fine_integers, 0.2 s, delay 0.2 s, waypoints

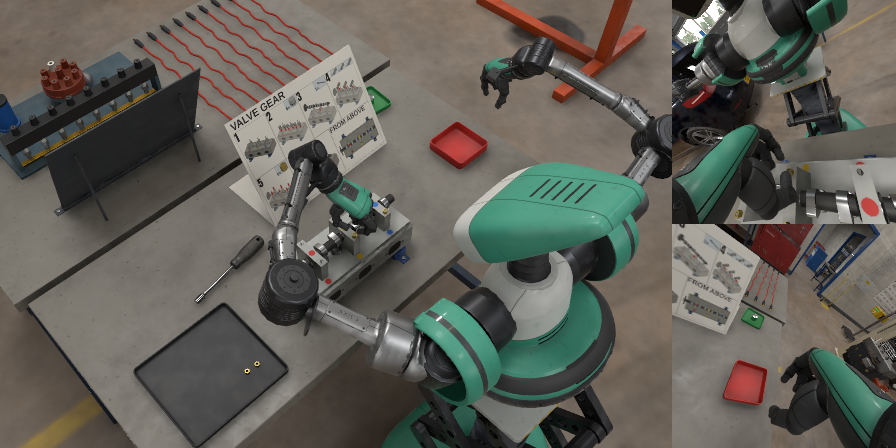R 472 -401 250, -1 0 -100, 97 -26 -1, 22, tips 15 21 124, 16 72 125, 6 44 74, -10 40 66, -21 39 60. L 426 95 181, -1 1 -100, 86 50 0, 8, tips 17 -31 106, 18 -63 108, 7 -43 74, -10 -41 66, -22 -39 59. Base. Camera -257 697 1404, 47 -38 -80, -65 -76 -2
47171,-40090,25047,-24877,-19129,102,2231,1522,2070,12425,1565,7236,12509,613,4365,7396,-964,3982,6632,-2084,3905,5996,42611,9491,18084,-15621,-27146,-14,759,1736,-3078,10621,1764,-6339,10792,663,-4335,7387,-1004,-4060,6569,-2175,-3939,5936,0,0,0

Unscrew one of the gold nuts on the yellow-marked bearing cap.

47108,-40052,25141,-24763,-19255,103,2231,1518,2076,12428,1545,7233,12554,610,4374,7396,-979,3991,6608,-2130,3906,5987,42716,8796,16996,-18422,-25433,-54,862,1735,-3028,10598,1759,-6326,10782,658,-4412,7256,-1004,-4060,6510,-2148,-3902,5846,-9,62,-3
